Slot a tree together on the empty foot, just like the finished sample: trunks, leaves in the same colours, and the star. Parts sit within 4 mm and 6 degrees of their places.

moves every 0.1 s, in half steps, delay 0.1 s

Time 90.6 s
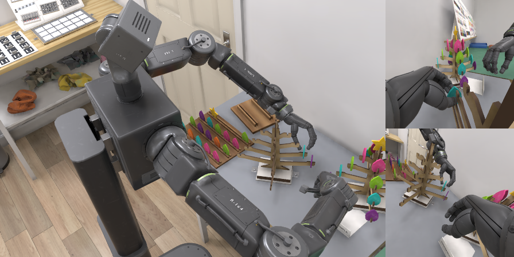C542 R566745438478595520539489592014t512528604i518555605m504555605r490561602l477563592e522682354 L565745485500575434402514516014t510472604i518445605m503446605r490439602l477437592e485679547

R495480504 L498486517
R494462511 L498474533
R493438526500502500500 L500462561503500499500
R488422544502504501500 L499458583
R486408565504506505500 L494460610507498499500
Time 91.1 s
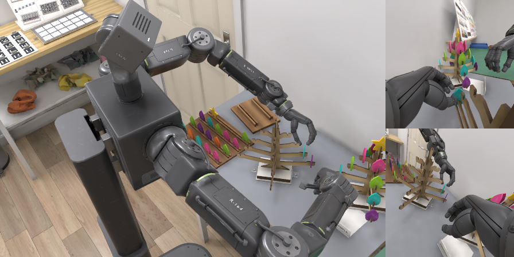C542 R565740440478595520539489592014t512528604i518555605m504555605r490561602l477563592e522681354 L565742489500575434402514516014t510472604i518445605m503446605r490439602l477437592e484677549

R483404584505510507500 L485464628512496499500
R480404598507512508500 L466472636516496499500
R477406608509514509500 L452478638519496499500
R476410614509516509500 L438484635521496500500
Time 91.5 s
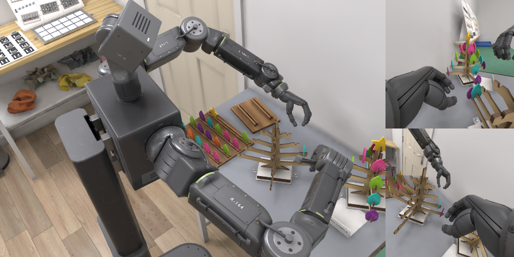C542 R563726451476594524543489589014t512528604i518555605m504555605r490561602l477563592e526681357 L564737507502578438402514515014t510472604i518445605m503446605r490439602l477437592e479669556

R474414618511518510500 L430488633522496498500
R470422620511520510500 L425492630523496499500
R465430622511520513500e555514584 L423496629523496499500
R452444624511520513500 L419496627523496499500
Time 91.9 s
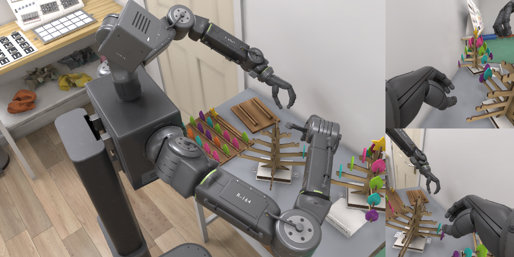C542 R560712470473591530552487584014t512528604i518555605m504555605r490561602l477563592e534684367 L554735529504585448402513514014t510472604i518445605m503446605r490439602l477437592e467662566

R440460622511522513500 L417498626523496499500e418480543
R426482619512522511500 L414498624525496500500e412488542
R412504610512522511500 L412498623525496500500e406500541
R401526597514522512500 L410498620524496501500e403508537
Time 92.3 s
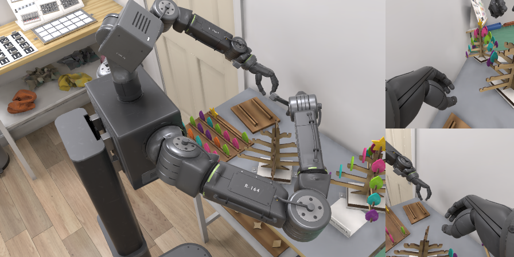C542 R552705490471588538562487577014t512528604i518555605m504555605r490561602l477563592e541687381 L542735550506591459402512512014t510472604i518445605m503446605r489439602l477437592e454658573

R393548582513522514500 L407498616522496501500e399514533
R392564567513522514500 L402500613521496500500e395522528
R391578553513520514500 L396500606521496500500e389528522
R392586542513520514500 L391500590518496500500e385534516
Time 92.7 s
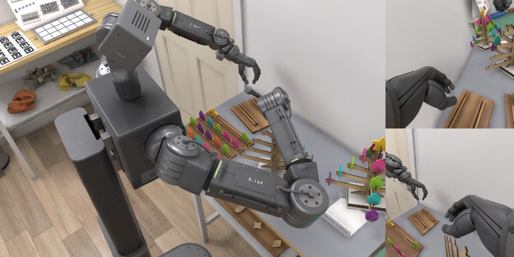C542 R536712505470583547572487569014t512528604i518555605m504555605r490561602l477563592e543697394 L528735569508595471401511512014t510472604i518445605m503446605r490439602l477437592e437660579

R393592536511520513500 L391498574516496499500e384538509
R393594532512520511500 L402498561513498500500e397536502
R394594530511518510500 L416498555509498500500
R396594531511516510500 L435498550
